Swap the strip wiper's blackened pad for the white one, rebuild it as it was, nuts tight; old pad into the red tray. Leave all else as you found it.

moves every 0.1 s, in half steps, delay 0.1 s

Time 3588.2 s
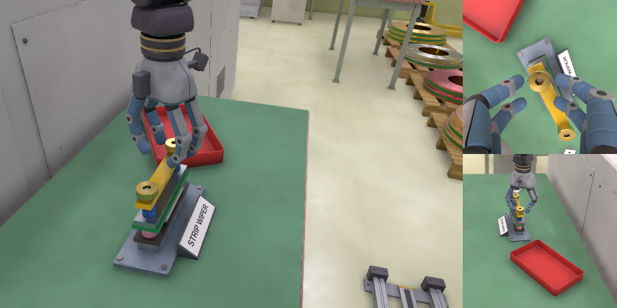C533 R481576372500600500583500445037t518473647i518527647m482527647r482473646e537456321

Rt500506500i500495500m500495500r500505500
Rt500505500i500495500m500495500r500505500
Rt500501500i500495500m500495500
Rt500505498i500495498m500495498r500504498
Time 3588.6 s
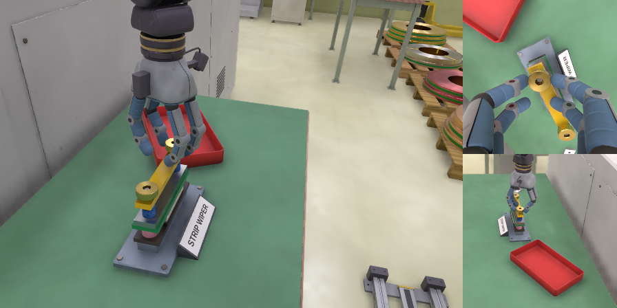C533 R481576372500600501583500445027t518479647i518522647m482521647r482480646e537456321

Rt500509497i500489496m500491497r500509497
Rt500513495i500484494m500487495r500513495
hold
R500500500500496500500t500514495i500482494m500491497r500509497
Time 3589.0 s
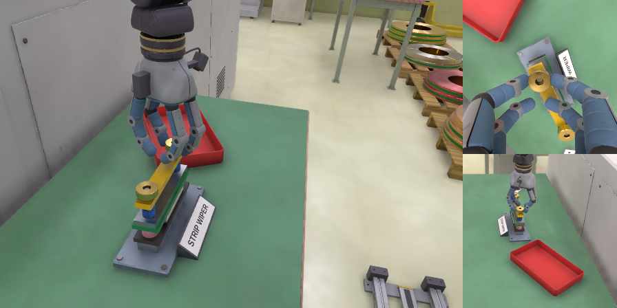C533 R481576372500600500583500445024t518480647i518520646m482510643r482490643e537456321

R502500498500486500500m500496499r500504499
R504500498500470500500t500513496i500483495m500498500r500502500
R508500497500450500500t500511496i500485495m500500501r500500501
R512500497500426500500t500510497i500487496m500502501r500498501
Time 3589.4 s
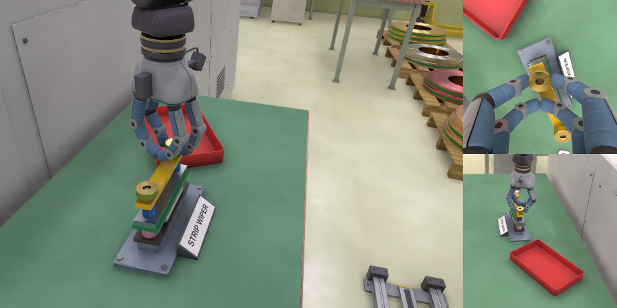C533 R481576372500600500591500458024t519481647i518520646m482507642r482493642e537456321

R516500498500402500500t499508498i500489497m500504501r500496501
R518498500500388500500t499506498i500492497m500506501r500494501
R518500502502382500500t499506498i500493498m500506502r500494502
R517500506502380500500t500505499i500495499m500506502r500494502
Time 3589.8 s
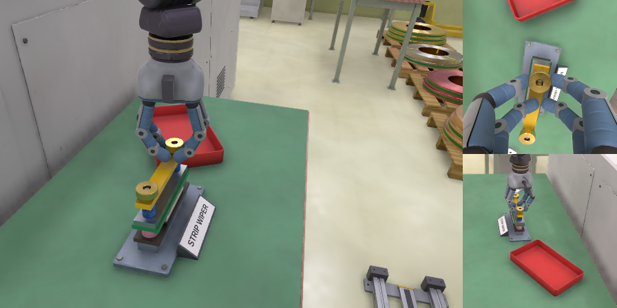C533 R484576371500600500599500514024t519480647i518521647m482510644r482490643e539455321

R513500511502380500500t500507498i500491498m500501501r500499501
R510500515500382500500t500509497i500486496m500495498r500505498
R510500515500382500500i500487496m500495498r500505498
R508500517500382500500t499507497i501489496m500497499r500503499
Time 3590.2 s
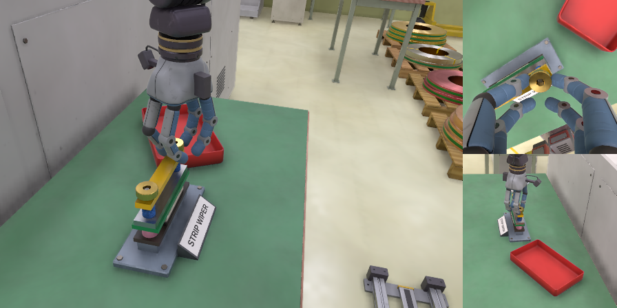C533 R487576374500600500548500588024t519480647i518521647m482512644r482488644e540455322

R502498518500382502500t499506498i501491497m500502501r500498501
R498500518500380500500t499505498i501492497m500504501r500496501
R498500516502380500500i501492498
R492500515502380500500t499506498i501492497m500502500r500498500
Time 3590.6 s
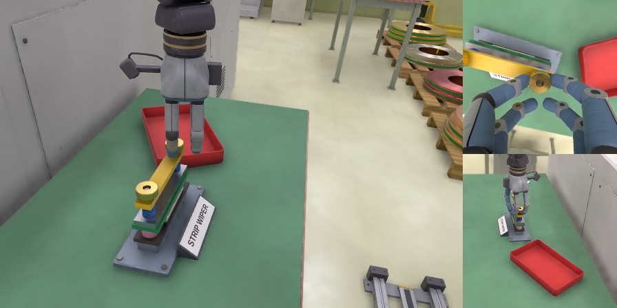C533 R488576377500600500467500595025t519480647i518521647m482513644r482487644e540456324

R489498513502382500500t499509497i501487496m500497499r500503499
R485500512500382500500t500512496i501483494m500492497r500508497
R483500508500382500500t500513496i501481494m500491497r500509497
R483500506500380502500i501482494
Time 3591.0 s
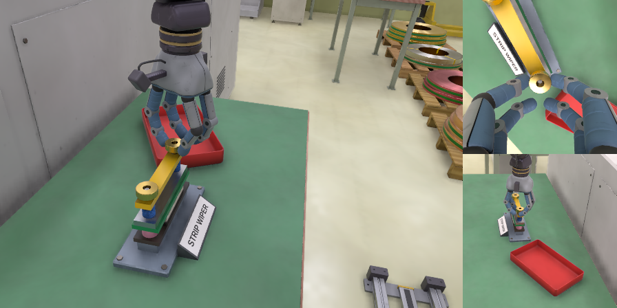C533 R485576380500600500408500540024t519480647i518520646m482510643r482491643e538457325

R482500500502380502500t499511496i501485495m500499500r500501500
R482498500502382502500t499509497i501489496m500503501r500497501
R482498498502382500500t498507498i501492497m500505502r500495502
R483500494502380500500t498505498i502495498m500507502r500493502
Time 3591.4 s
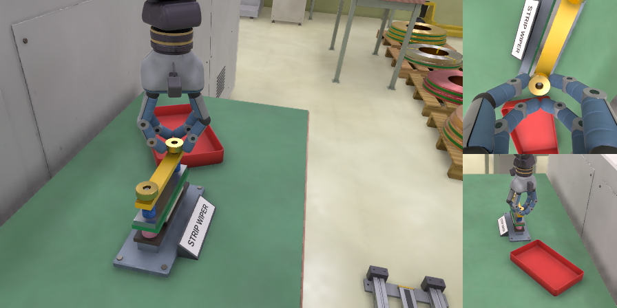C533 R482576379500600500408500460023t520480647i518519646m482508643r482492643e536458326

R485500490502380502500i502495498m500507502r500493502
R488500485500382500500t499505499i502495499r500495502
R490500483500382500500t500507498i502492498m500500501r500500501
R496500480502382500500t500511497i502487496m500494498r500506498
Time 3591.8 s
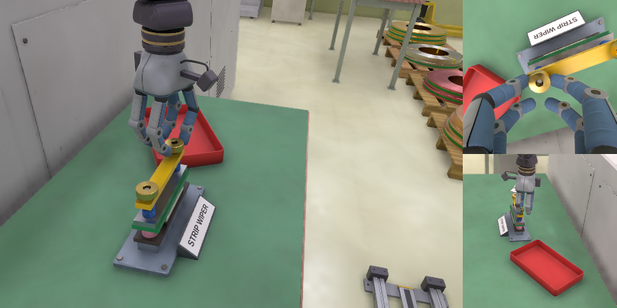C533 R479576377500600500467500405025t518479647i518521646m482515645r482485645e535458324

R500500482502382502500t500514495i502484494m500490496r500510496
R502500484500394502500t499513496i502485495m500492497
R505500487500414500500t499511496i502488496m500498499r500502499
R503500492500444500500t499509497i502490497m500504502r500496502
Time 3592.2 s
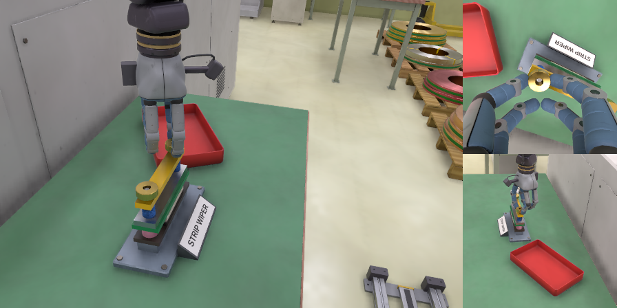C533 R479576374500600500542500409024t519480647i518520646m482507642r482493642e536457323

R499500494500474500500t499507498i502493498m500506503r500494503
Rt499506498i502494499m500507503r500493503
Ri502495499
R500500500500500500500t499505498i502496499m500504501r500496501
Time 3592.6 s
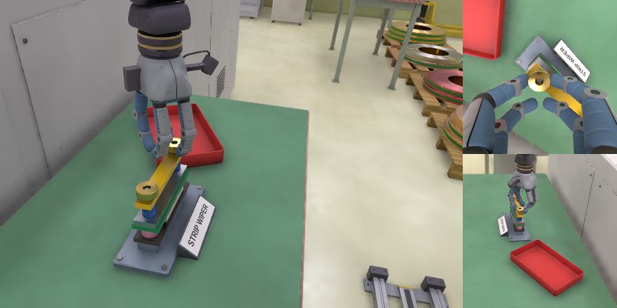C533 R480576373500600500558500418025t519479647i518520646m482512645r482488645e536457322

R500500500500502500500t500503499i501498499m500501500r500499500
R500500500500508500500t501500500i500499500m500498499r500502499
R498500502500520500500i500501500m500498499r500502499
R496500504500536500500t500499500m500499500
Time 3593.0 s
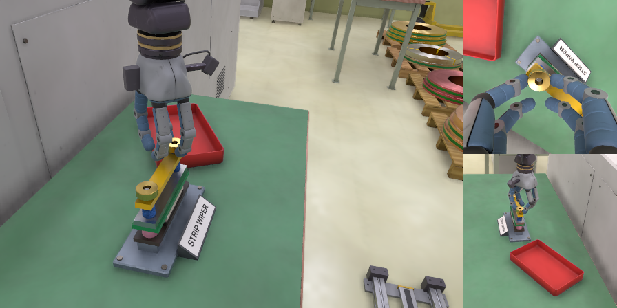C533 R479576373500600500552500415027t519478648i518521647m482514645r482486645e536457322

R497500508500558500500i500501500m500501500r500499500
R497500512498584500500t500499500i500501500
R500500516498602500500t500496499i500505499m500505500r500494500
R500500516498610500500t500492499i500508500m500511501r500488501
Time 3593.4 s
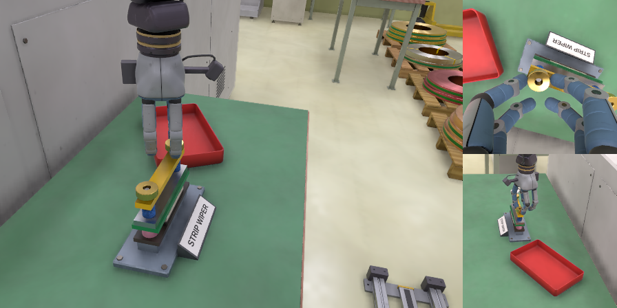C533 R479576376500600500502500400031t519476647i518523647m482515645r482485645e535458324

R504500516500612500500t500495499i500506500m500512501r500488501
R508502515500612498500r500491502
R510500515498610498500t500501500m500505501r500495501
R512500513498610500500
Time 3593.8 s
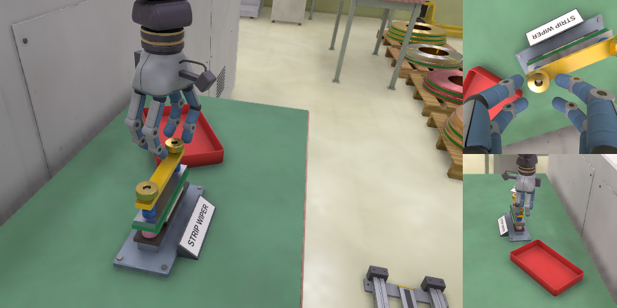C533 R480576379500600500431500428041t519471647i518528647m482526646r482473646e535458325

R513500509500612500500
R515500506500612500500m500501500
R516500502500610500500
R518500500498610500500
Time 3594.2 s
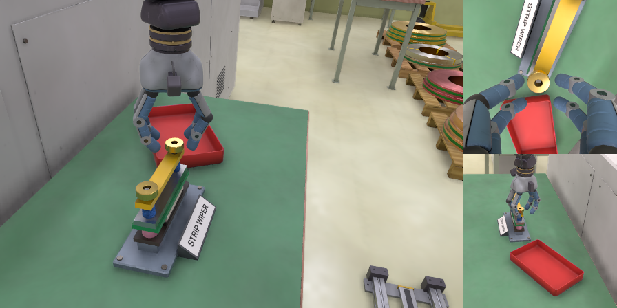C533 R483576380500600500401500488041t519472647i518528647m482528646r482472646e537458326

R518500496498610500500
R515500494498612500500
R513500490500612498500
R511500489500612498500
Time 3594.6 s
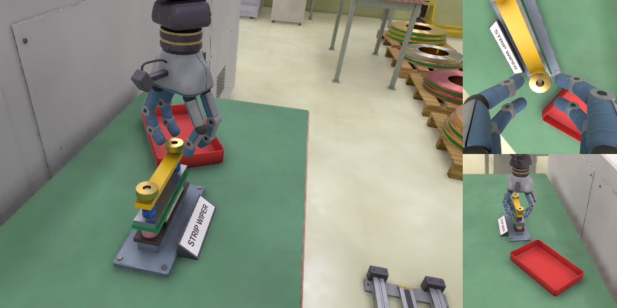C533 R486576379500600500421500561041t519472647i518528647m482528646r482472646e539457325

R509500489500588500500
R505500493500546500500
hold
hold
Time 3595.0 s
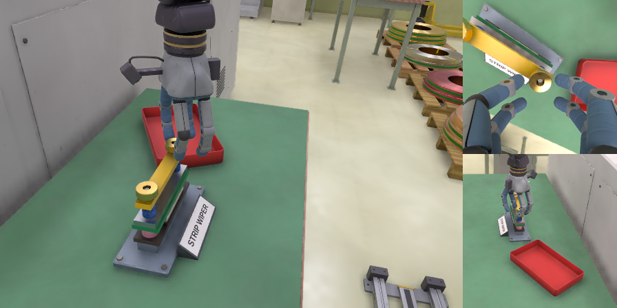C533 R488576378500600500460500591041t519472647i518528647m482528646r482472646e540456324

hold
Rt500504500i500497500m500497500r500503500
Rt500505500i500493500m500494500r500506500
Rt500505500i500490500m500490500r500504500
Rt500505500i500495500m500496500r500504500
